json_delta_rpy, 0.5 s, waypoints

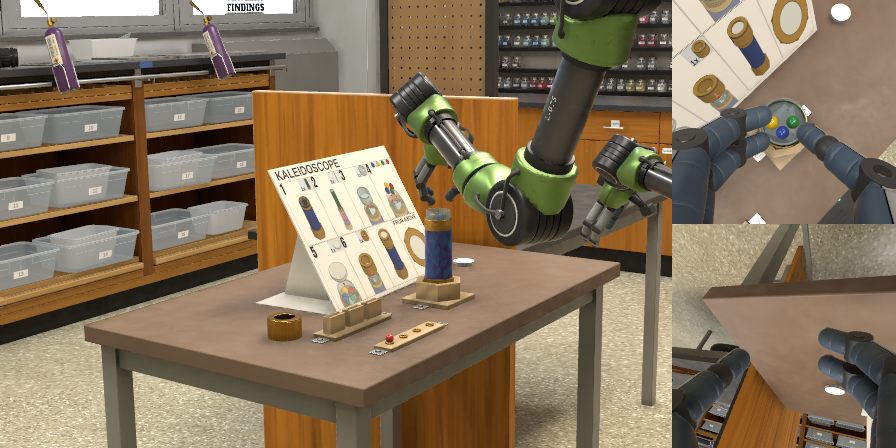R 409 -430 103, 46 -29 -84, 9 96 -28, 52, tips 0 -35 145, 12 34 146, -12 34 146. L 568 -86 212, 42 -37 -83, -69 -73 -3, 19, tips 0 19 146, 12 -18 147, -12 -18 147. Base. Camera -581 1553 540, 64 -74 -19, -76 -65 -2

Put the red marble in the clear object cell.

{"right": {"position": {"x": -0.3, "y": 0.6, "z": 0.4}, "grip": 0.42, "thumb": {"thumb_x": 0.0, "thumb_y": -0.2, "thumb_z": 0.0}, "index": {"index_x": 0.0, "index_y": 0.6, "index_z": 0.0}, "middle": {"middle_x": 0.0, "middle_y": 0.3, "middle_z": 0.0}}, "left": {"position": {"x": -72.8, "y": 173.5, "z": -84.0}, "rotation": {"roll": 9.1, "pitch": -1.9, "yaw": 10.2}, "thumb": {"thumb_x": 0.0, "thumb_y": 0.6, "thumb_z": -0.1}, "index": {"index_x": 0.0, "index_y": 0.6, "index_z": 0.0}, "middle": {"middle_x": 0.0, "middle_y": -0.2, "middle_z": 0.0}}, "base": {"forward": 0.1, "left": 0.3, "turn_left": 0.0}}
